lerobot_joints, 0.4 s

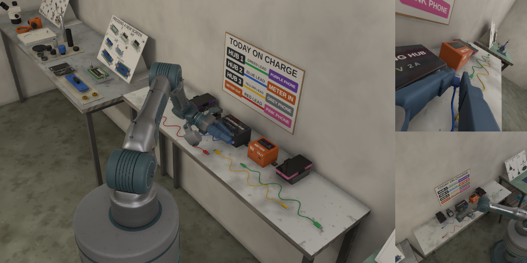R joints -55 68 77 -65 83 -39, 539 343 918, 59 -74 -34, -75 -65 11, 14. Torso joints 255. Base. Camera -144 -932 2024, 31 74 -59, 93 -38 1
{"j1.pos": -55.4, "j2.pos": 68.5, "j3.pos": 77.5, "j4.pos": -65.3, "j5.pos": 82.7, "j6.pos": -39.3, "grip.pos": 16, "t1.pos": 254.7, "forward.pos": 0.0, "left.pos": 0.0, "turn_left.pos": 0.0}

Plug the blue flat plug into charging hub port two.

{"j1.pos": -57.8, "j2.pos": 63.4, "j3.pos": 90.6, "j4.pos": -77.4, "j5.pos": 74.7, "j6.pos": -33.2, "grip.pos": 8, "t1.pos": 254.8, "forward.pos": 0.0, "left.pos": 0.0, "turn_left.pos": 0.0}
